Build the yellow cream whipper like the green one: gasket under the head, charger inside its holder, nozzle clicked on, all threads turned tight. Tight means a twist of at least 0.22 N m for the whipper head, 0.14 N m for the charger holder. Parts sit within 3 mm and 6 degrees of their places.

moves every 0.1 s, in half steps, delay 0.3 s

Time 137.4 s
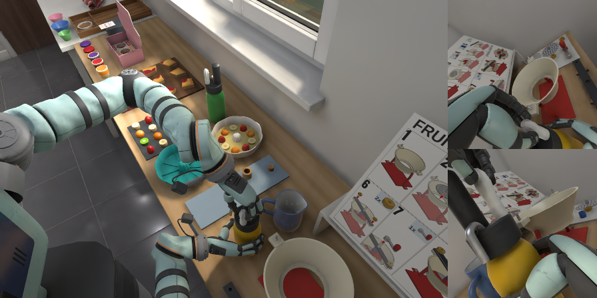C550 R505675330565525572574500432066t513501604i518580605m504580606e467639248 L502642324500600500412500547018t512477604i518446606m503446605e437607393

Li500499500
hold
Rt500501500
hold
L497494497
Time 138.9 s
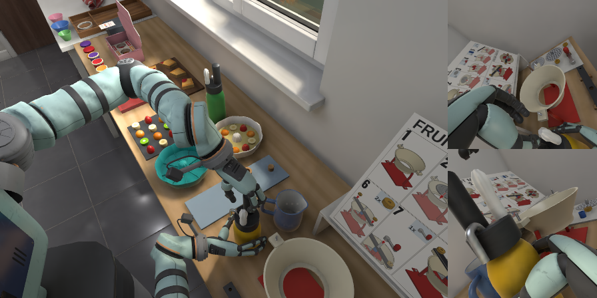C550 R505675330565524572574500432081t512490603i518589604m503590606e467639248 L502631324500600500412500547028t512481604i518440606m503440605e439600394

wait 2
R488492484 L497474497500500497500t500503501i500497500m500497500
R474488469 L492450497500500494500t500509501i500492500m500492500
R466484463 L473436497499500484500t500511500i500490500m500490500
R462478459 L455432501498500474500e462482530
R457470453 L432440506498500469500
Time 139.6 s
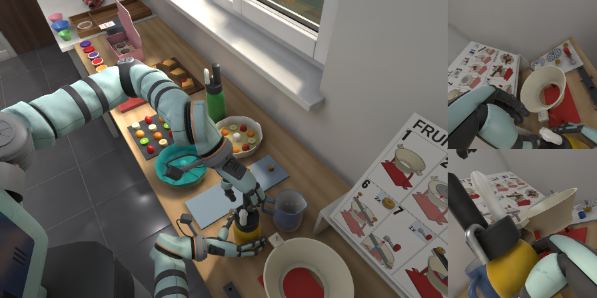C550 R504674329565525572574500433081t512490603i518589604m503590606e467640246 L502629324501600500412501547029t512481604i518440606m503440605e439599394

R455466451 L419452507497500470500
R462468459 L428462504498500477500
R472476469 L446474501498502486500
R485486481 L472486499499502493500
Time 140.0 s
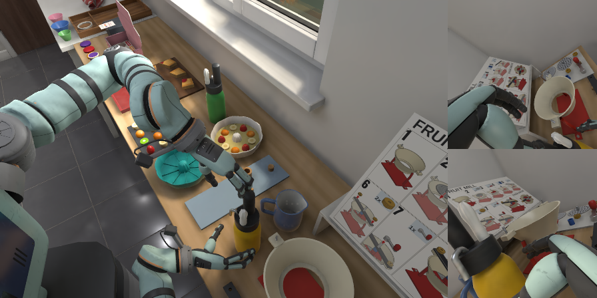C550 R496670320565525572574500433081t512490603i518589604m503590606e468645237 L493616325518598499413517546049t512492604i518430606m503430605e431593400

hold
hold
hold
hold
